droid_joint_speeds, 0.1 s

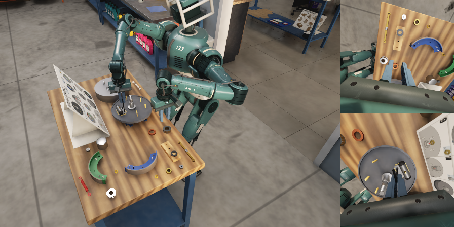R joints 119 -8 -128 70 -44 67 161, 481 61 138, -1 1 -100, 97 -23 -1, 4. L joints 124 75 -109 112 104 -99 127, 384 359 207, -1 -1 -100, 100 1 -1, 22. Torso joints 385. Base. Camera 767 1065 947, -38 -64 -67, -87 50 1

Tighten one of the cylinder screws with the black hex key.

[0.06, -0.01, 0.03, 0.01, -0.03, 0.06, -0.09, 1.00, 0.00, 0.01, 0.00, 0.01, 0.00, 0.00, 0.00, 0.80, 0.000, 0.000, 0.000, 0.00]
